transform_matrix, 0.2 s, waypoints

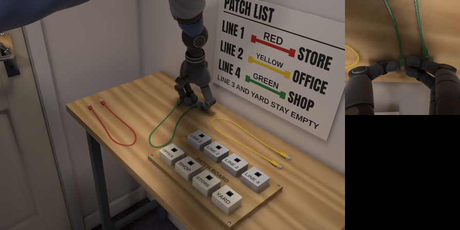R 766 -691 4, 17 -3 -98, 59 80 7, 15, tips 0 -20 158, 15 18 160, -15 18 160. Base. Camera -202 -790 605, 82 15 -55, 19 -98 1
matrix: -0.786 0.594 0.170 0.766 0.598 0.801 -0.035 -0.691 -0.157 0.074 -0.985 0.004; gripper: 0.015; thumb: 0.000 -0.020 0.158; index: 0.015 0.018 0.160; middle: -0.015 0.018 0.160
base: 0.000 0.000 0.000

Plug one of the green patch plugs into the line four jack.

matrix: -0.786 0.594 0.171 0.766 0.597 0.801 -0.038 -0.691 -0.159 0.072 -0.985 0.003; gripper: 0.006; thumb: 0.000 -0.015 0.158; index: 0.015 0.014 0.161; middle: -0.015 0.013 0.160
